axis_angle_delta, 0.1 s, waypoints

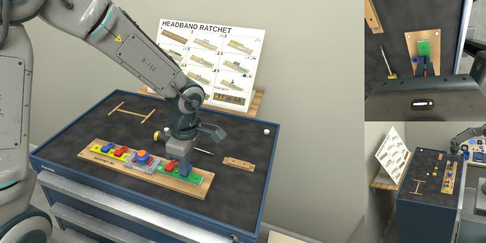R 411 -161 43, 2 0 -100, -100 -3 -2, 4. Base. Camera -39 -368 538, 74 35 -57, 43 -90 0

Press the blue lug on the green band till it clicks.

position: 0.0 0.0 -1.8; rotation: 0.02 0.75 0.66 0.9; gripper: 0.7
base: 0.0 0.0 0.0
